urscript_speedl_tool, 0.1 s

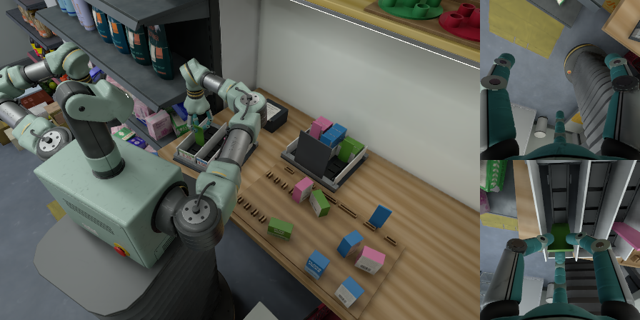R -157 806 878, -2 100 -2, 47 -1 -88, 24, tips 0 -20 147, 17 10 147, -17 10 147. L -505 725 832, 0 100 0, 97 0 22, 142, tips 0 82 147, 71 -41 147, -71 -41 147. Base. Camera 929, 0 75 66, 100 -1 0

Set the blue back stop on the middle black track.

speedl(in_tool([0.046, 0.095, -0.113, 0.00, 0.00, 0.00]), a=5) # right
rq_move(212) # right
set_thumb([0.000, 0.000, 0.000]) # right
set_index([0.000, 0.000, 0.000]) # right
set_middle([0.000, 0.000, 0.000]) # right
speedl(in_tool([0.000, 0.000, 0.000, 0.00, 0.00, 0.00]), a=5) # left
rq_move(0) # left
set_thumb([0.000, 0.000, 0.000]) # left
set_index([0.000, 0.000, 0.000]) # left
set_middle([0.000, 0.000, 0.000]) # left
set_base([0.000, 0.000, 0.00])
